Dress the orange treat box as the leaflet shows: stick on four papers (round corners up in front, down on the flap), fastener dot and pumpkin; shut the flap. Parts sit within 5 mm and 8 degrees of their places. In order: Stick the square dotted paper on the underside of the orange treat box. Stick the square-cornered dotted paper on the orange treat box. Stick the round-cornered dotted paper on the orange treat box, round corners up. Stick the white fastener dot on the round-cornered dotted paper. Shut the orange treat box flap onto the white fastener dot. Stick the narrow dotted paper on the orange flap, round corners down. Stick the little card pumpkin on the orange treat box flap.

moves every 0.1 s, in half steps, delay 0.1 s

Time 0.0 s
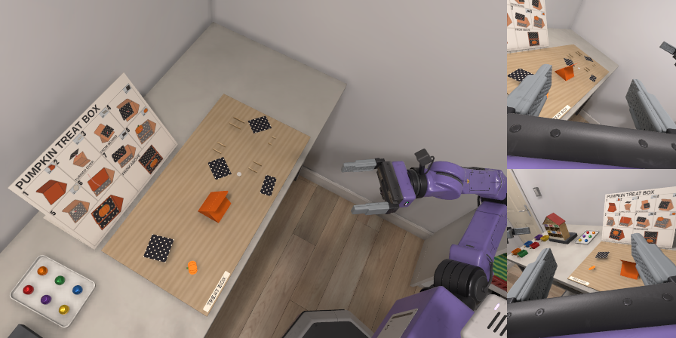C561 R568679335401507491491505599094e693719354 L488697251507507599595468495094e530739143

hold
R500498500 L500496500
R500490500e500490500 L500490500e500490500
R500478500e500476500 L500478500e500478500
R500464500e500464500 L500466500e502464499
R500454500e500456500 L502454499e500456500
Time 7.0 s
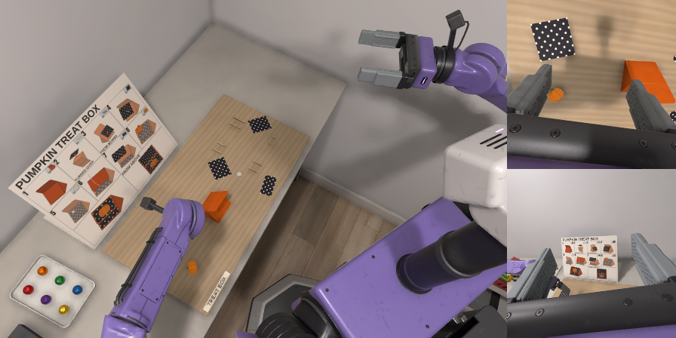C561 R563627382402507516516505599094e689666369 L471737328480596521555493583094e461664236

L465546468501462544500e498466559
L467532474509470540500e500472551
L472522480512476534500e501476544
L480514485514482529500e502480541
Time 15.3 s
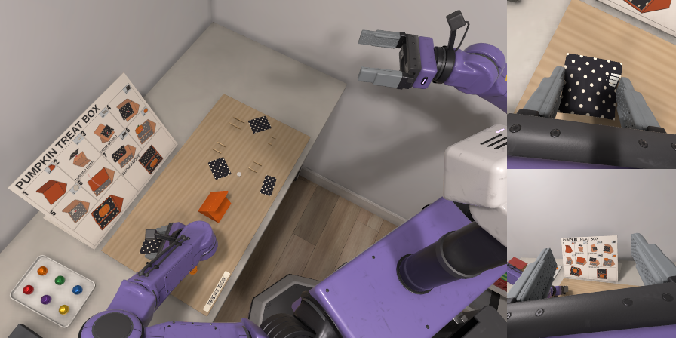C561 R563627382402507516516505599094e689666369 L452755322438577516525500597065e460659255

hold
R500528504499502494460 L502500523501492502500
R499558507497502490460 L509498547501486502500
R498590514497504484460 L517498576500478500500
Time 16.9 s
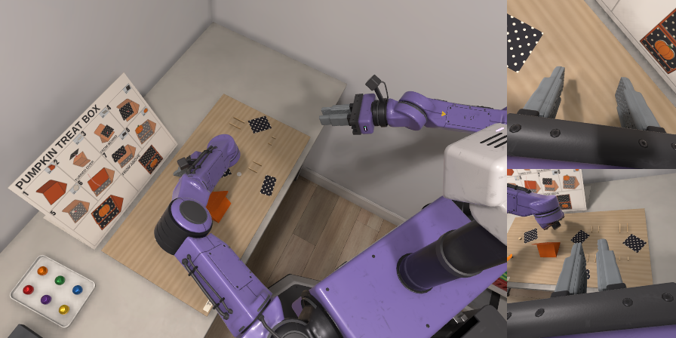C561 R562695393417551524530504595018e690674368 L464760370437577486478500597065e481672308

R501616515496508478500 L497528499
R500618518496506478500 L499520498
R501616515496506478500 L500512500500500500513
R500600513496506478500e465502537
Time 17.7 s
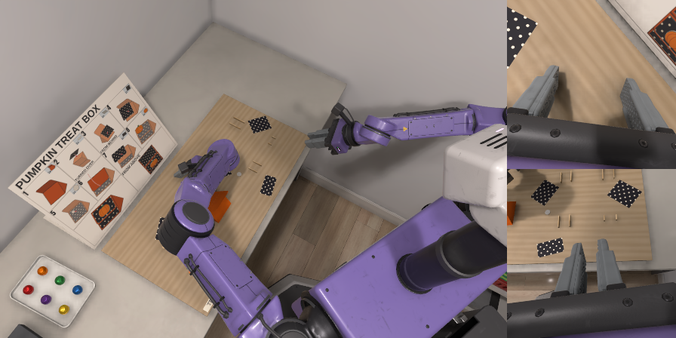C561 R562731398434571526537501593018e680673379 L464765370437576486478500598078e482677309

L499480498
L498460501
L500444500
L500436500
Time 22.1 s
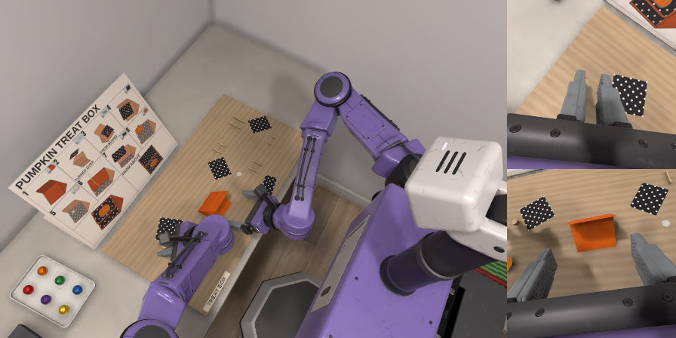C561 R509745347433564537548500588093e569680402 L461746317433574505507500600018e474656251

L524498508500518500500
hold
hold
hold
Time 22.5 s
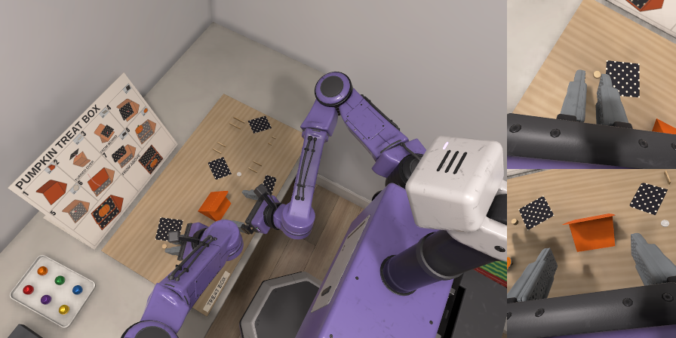C561 R509745347433564537548500588093e569680402 L465746318434574512518500598018e474654250

hold
R488514508
R474528515
R460544524
R452550530 L500500500
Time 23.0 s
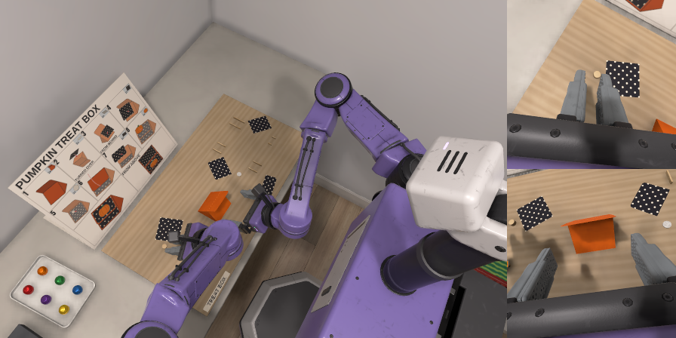C561 R507748348433564537548500588093e569682402 L465746318434574512518500598018e474654250

R449552532
R450550529
R454544525
R461538521
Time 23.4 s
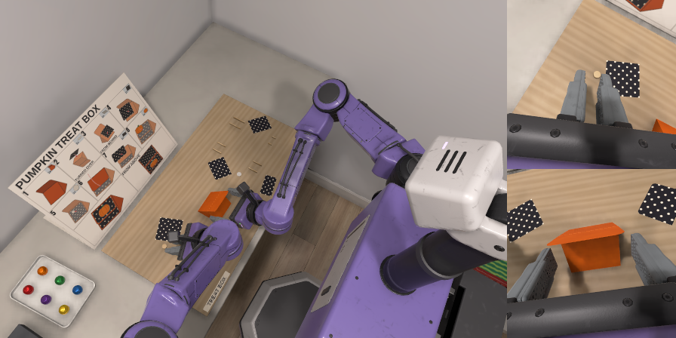C561 R497757354433564537548500588093e569687401 L465746318434574512518500598018e474654250

R470528517
R481518511
R491508504
R496504502
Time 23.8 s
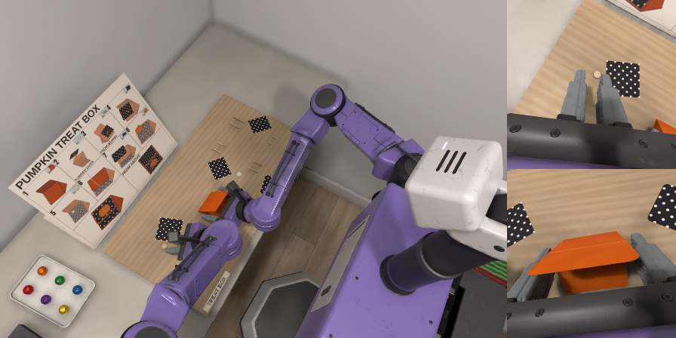C561 R491763357433564537548500588093e569690400 L465746318434574512518500598018e474654250

hold
R500500500500502500477
hold
R500500500500500500500
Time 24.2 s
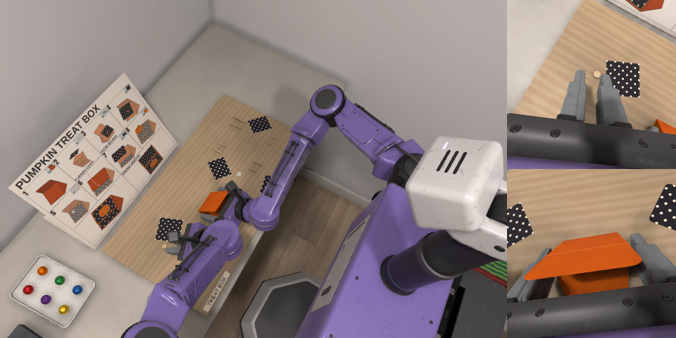C561 R490764357433564537548500588080e568691400 L465746318434574512518500598018e474654250

hold
hold
R502498499500500500492
hold
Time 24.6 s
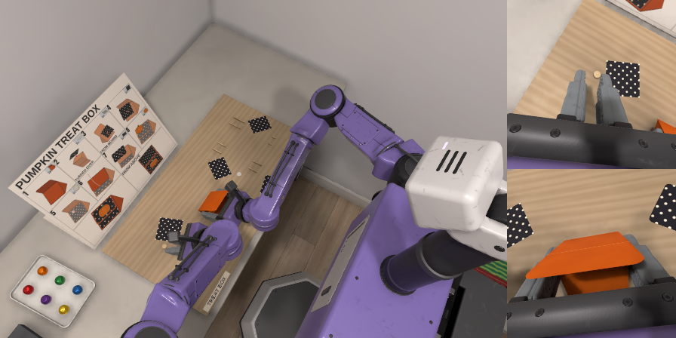C561 R490764357433564537548500588077e568691400 L465746318434574512518500598018e474654250

R500500500500500500504
R500500500
hold
hold
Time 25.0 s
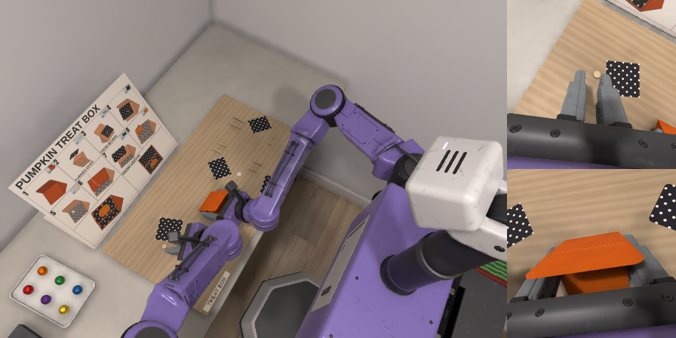C561 R490763357433564537548500588077e568691400 L465746318434574512518500598018e474654250

hold
hold
R500482500
R498466501
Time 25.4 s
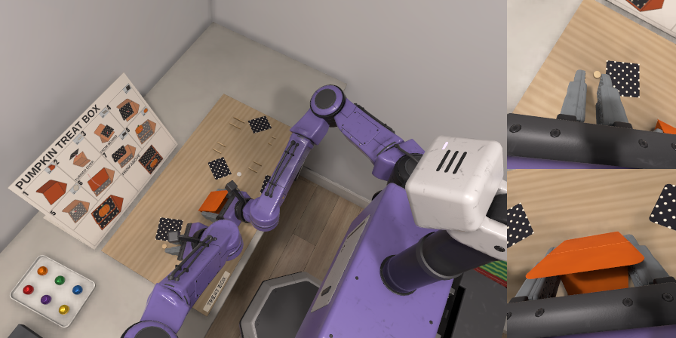C561 R491763357433564537548500588077e568690400 L465746318434574512518500598018e474654250

R494458501500492500500e515482513
R486464503502482499500e524482517
R477476502504470498500e531490518
R470486503504462498500e534488519
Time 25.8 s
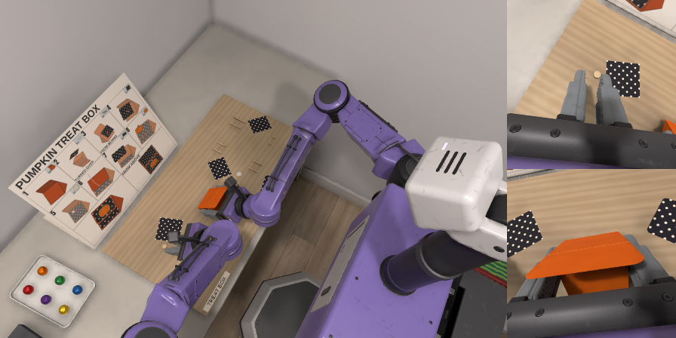C561 R489757357431564534544500590077e571687402 L465746318434574512518500598018e474655250

R469494504504458498500
R469494504504456498500
R469496504504456498500
R470496501504458498500
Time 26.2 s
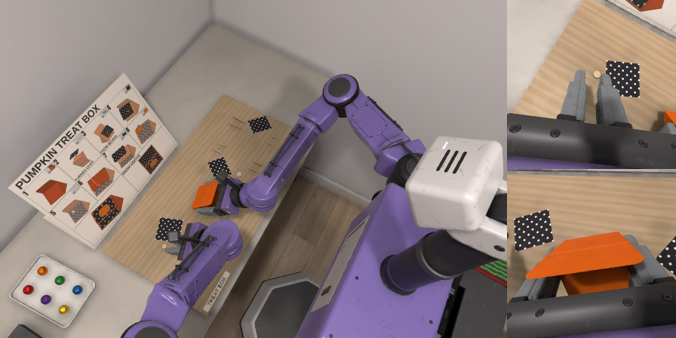C561 R484755358426565517519497598077e576685405 L465746318434574512518500598018e474654250

R470496501504458498500
R470496503504458498500
R471496505503456496500
R472496502503456496500
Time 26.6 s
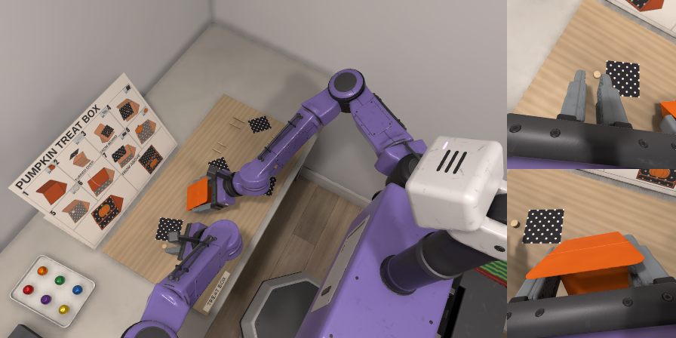C561 R478754358424566498492494599077e578681407 L465746318434574512518500598018e474654250

R472496502503458496500
R473498500504458498500
R473496500502458499500
R474496502502458499500
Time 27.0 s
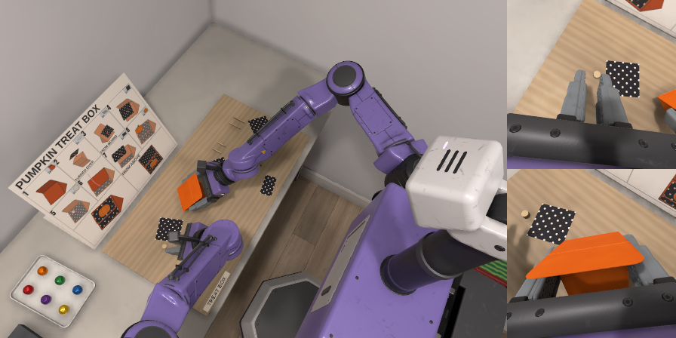C561 R472754359429567478464492593077e574672405 L465746318434574512518500598018e474654250

R472494507504458498500
R473492509505458497500 L504500503
R472492507505458497500 L520504519500498500500
R476494505505458497500 L542506540500494500500
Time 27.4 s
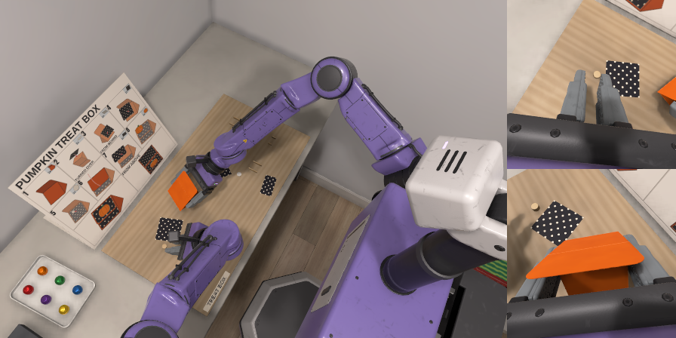C561 R467753360438568461440491580077e559655392 L465746318434574512518500598018e474654250

R478496506504458498500 L566510562500492500500
R480500505503460496500 L577514576500490500500
R482510500505466497500 L564526571500492500500
R485520492506472499500 L537536558500494500500
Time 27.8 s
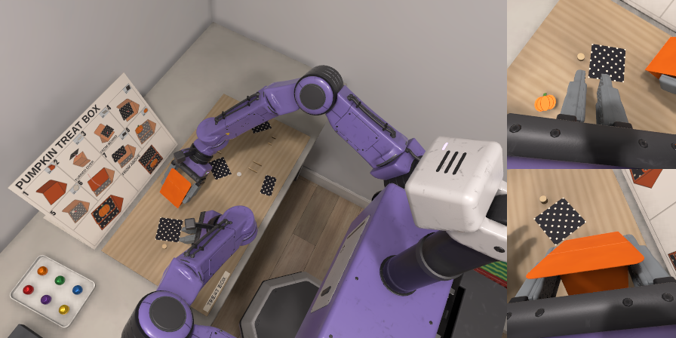C561 R462752361451570448421490560077e550656382 L475747328433574509513500599018e478658264

R490532485507484501500 L501542535
R496534482 L480540519
R498524487503500501500 L479528508
R499510494503500501500
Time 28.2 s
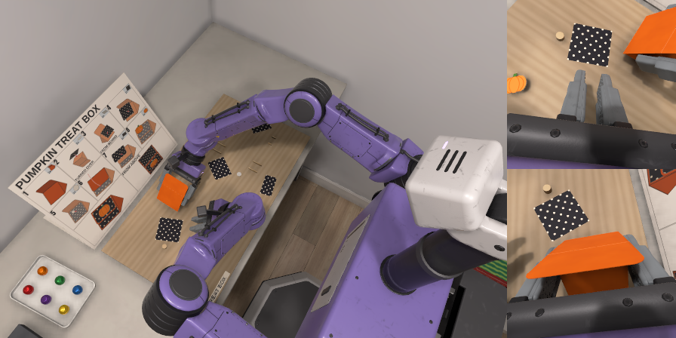C561 R460757359459572445414488549077e545662379 L478755337433574506510500600018e482665273

L498502501500500500500
hold
hold
R503506492504500498500 L496502500
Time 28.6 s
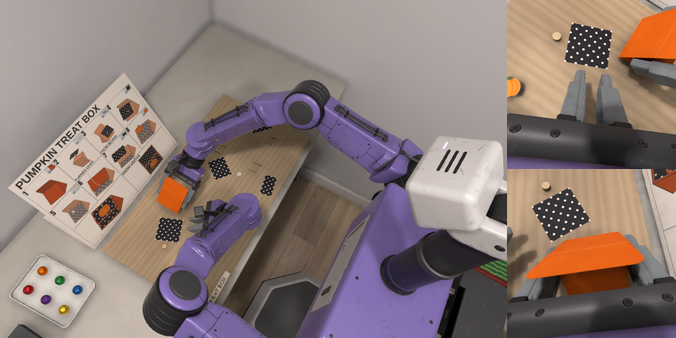C561 R460758358458573445414487549077e545662378 L477756337433574507510500599018e482666273

R505514487506500499500 L493504499
R504516485506500499500 L491506500
R502514490 L491508500500502500500
R502510495
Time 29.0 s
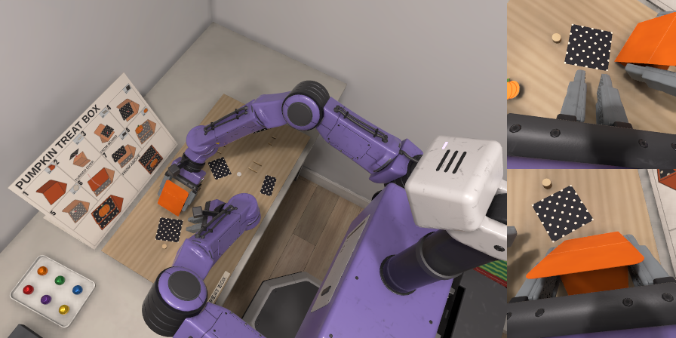C561 R461760356459574448414486549077e544662377 L476757337433574507510500600018e482667273

hold
hold
R499504494
R499504489 L499500498
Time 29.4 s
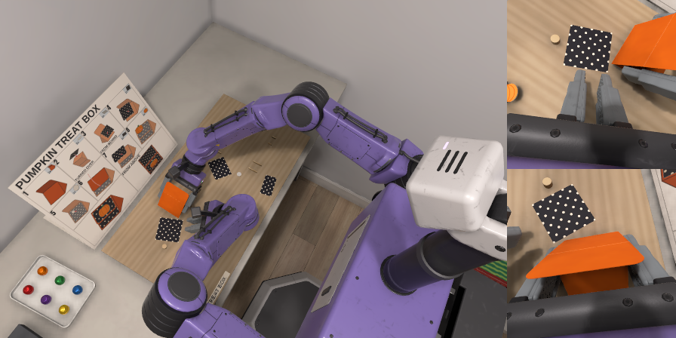C561 R461761356459574447414486549077e544662377 L475758337433574507511500599018e481667273

R499502485
R499502485
R498498487
R498494492
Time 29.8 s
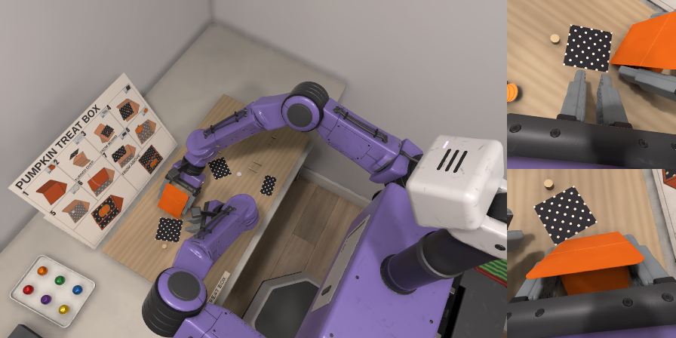C561 R461761355459575448414486549077e544662376 L475758337433574507511500599018e481667273

R498492492
R498490492
R501492497496500500500
R501492502493500499500
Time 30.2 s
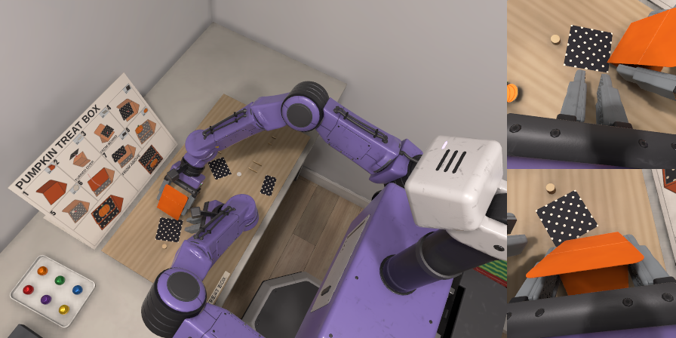C561 R461760353459575448414486548077e544661376 L475758337433574507511500599018e481667273

R501494502490500498500
R499494498489500496500
R497494495488500497500
R498494492488500497500
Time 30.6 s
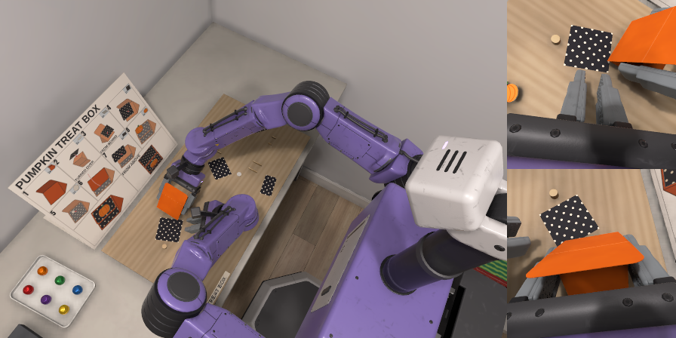C561 R461759353460572444413490549077e544662377 L475758337433574507511500599018e481667273

R497498490488500497500
R497502486490500498500
R497504486493500499500
R498504487
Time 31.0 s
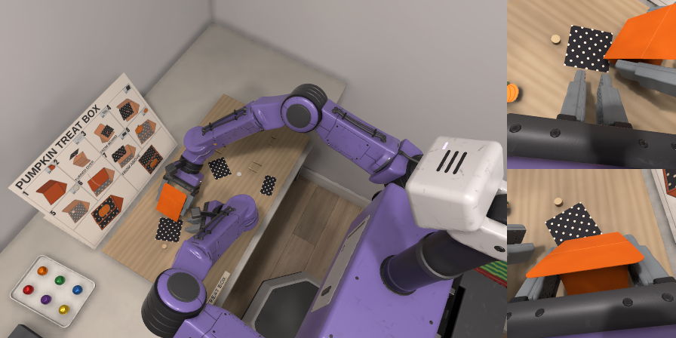C561 R460758351461569438413496550077e544665378 L475758337433574507511500599018e481667273

R500504491497500499500
hold
hold
hold
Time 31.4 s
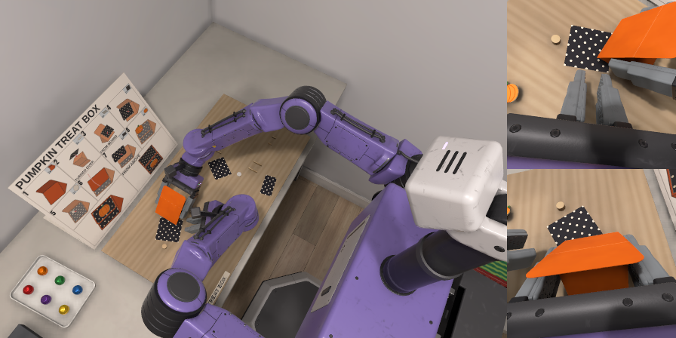C561 R460759350462567437413497550077e544666377 L475758337433574507511500599018e481667273

R501494506507500501500
R501488515515500504500 L500500500500498500500
R502486523521498506500
R503490530522498505500
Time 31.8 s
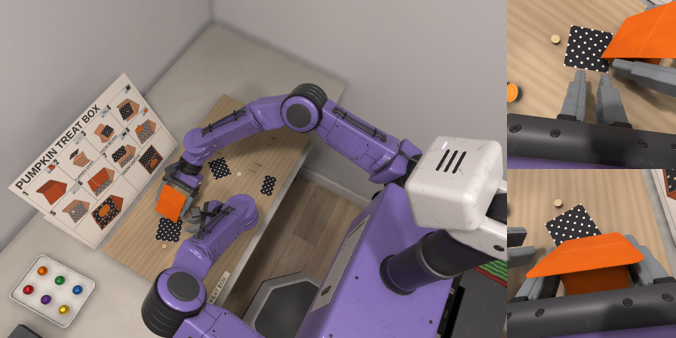C561 R460758352461570441413493549077e544664377 L475758337433574507510500599018e481667273

R503500530517498503500
R503512525
R499518512503500501500
R500518500
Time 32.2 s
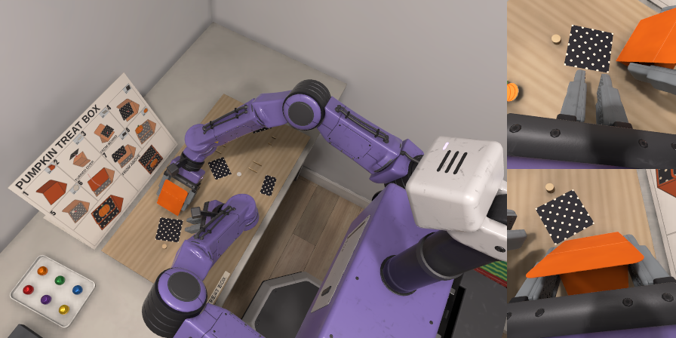C561 R461758357460575447413487547077e544660377 L475758337433574506510500600018e481667273

R498516492
R498514492
hold
hold
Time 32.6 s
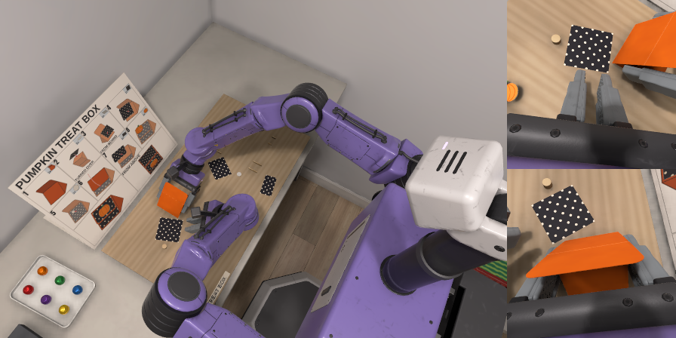C561 R460761356460575447413487547077e544663377 L475758337433574507510500600018e481667273

hold
R499504494
R499504489
R499504485
R498504483
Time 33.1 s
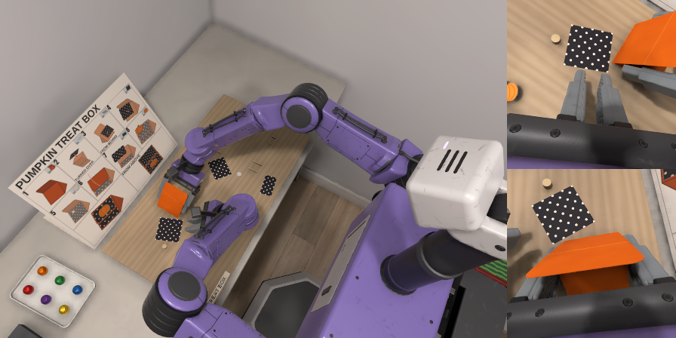C561 R460761355459575447413486548077e544663376 L475758337433574506510500600018e481667273

R500500487
R499494489
R499492489
R500490491
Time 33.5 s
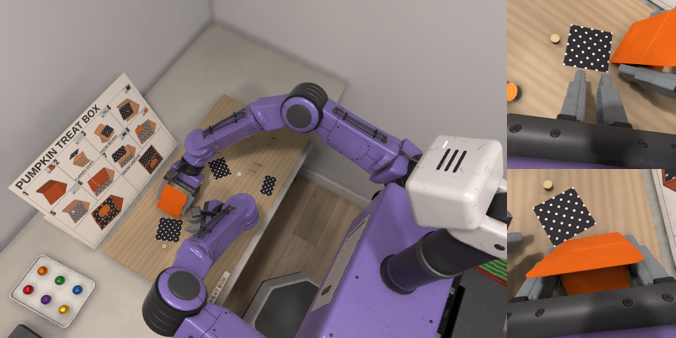C561 R460761354459575448413486548077e543662376 L475758337433574506510500599018e481667273

R500492496496500500500
R501492502493500499500
R501494502489500496500
R499494498489500496500
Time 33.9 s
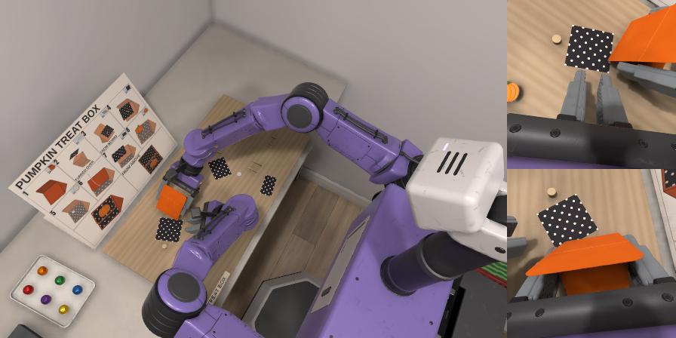C561 R460759353460574446413487548077e544662376 L475758337433574507510500600018e481667273

R497494495488500497500
R498494492488500497500
R499498489488500497500
R498500487490500498500
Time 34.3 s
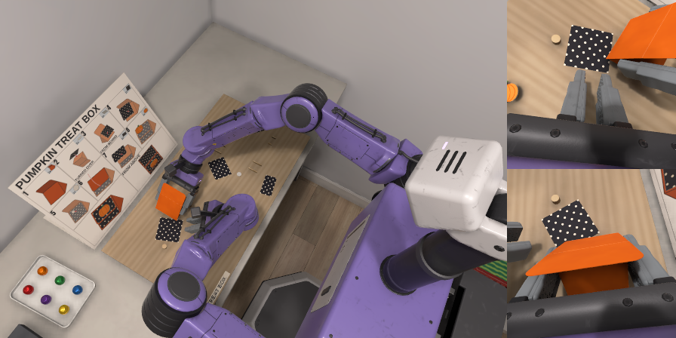C561 R460758352461570440413493549077e544664377 L475758337433574506510500600018e481667273

R497504486493500499500
R498504487
R500504491497500499500
R500500496
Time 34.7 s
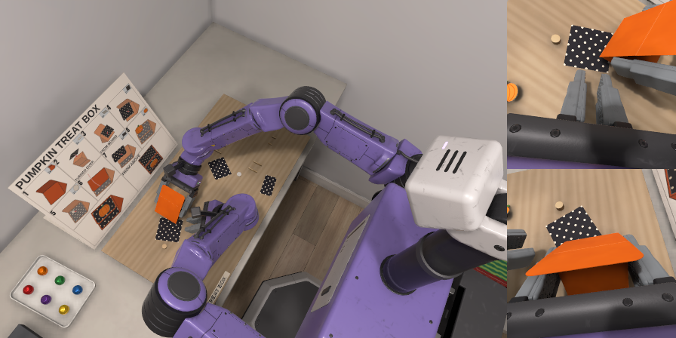C561 R459759350462568437413497549077e544667377 L475758337433574506510500600018e481667273

hold
hold
R500500500
R500500500503500501500
R501496506507500501500
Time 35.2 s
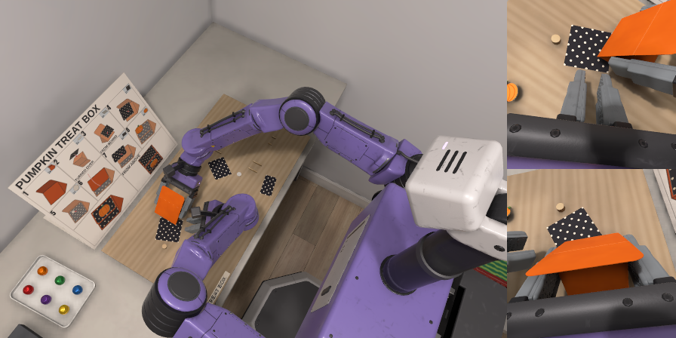C561 R459759350462567436413497549077e543667377 L475758337433574506510500600018e481667273

R503492514515500504500
R505490524520500504500
R506494530521500506500
R506502530515500504500
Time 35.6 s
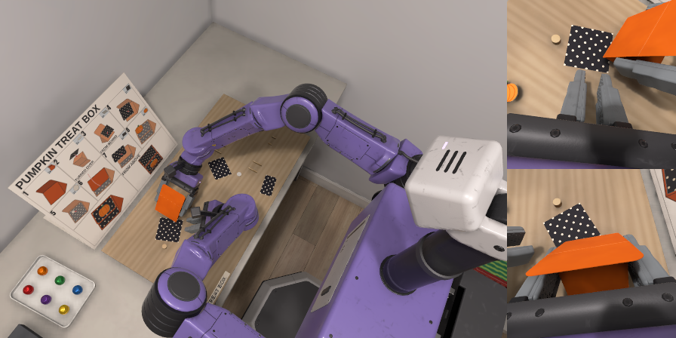C561 R460758352461571442413492548077e544663377 L475758337433574506510500600018e481667273

R504510527510500502500
R502516513
R500516500
R498516492
